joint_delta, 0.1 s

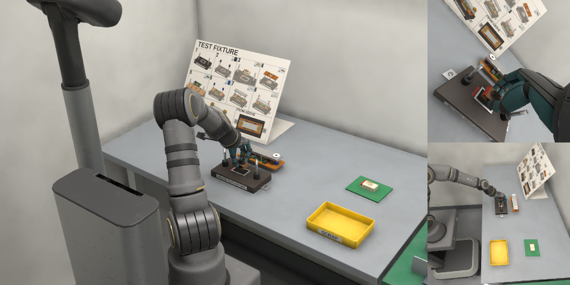R joints -56 28 -30 107 -27 16 58, 514 209 62, 4 0 -100, 100 -2 4, 21, tips 13 22 104, 21 55 105, 5 56 105. Torso joints 463. Base. Camera -611 -636 952, 66 56 -50, 62 -78 -5

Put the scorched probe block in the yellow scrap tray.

R529416526489514577433485t501517495i499490497m500492497
